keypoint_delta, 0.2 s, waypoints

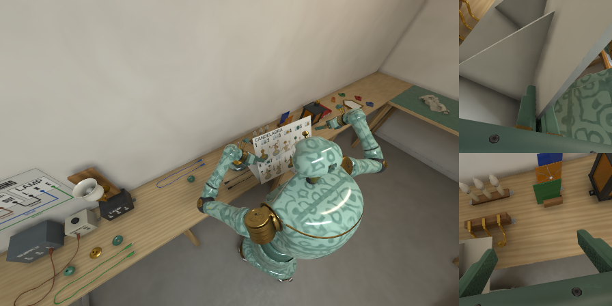R 628 743 831, -36 77 53, 83 1 56, 110. L 182 752 547, 86 49 13, 40 -50 -76, 3. Base. Camera 1048, 0 78 62, 100 1 0

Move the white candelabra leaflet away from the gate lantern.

R500499500 L500499500499502503502497496 B484367500
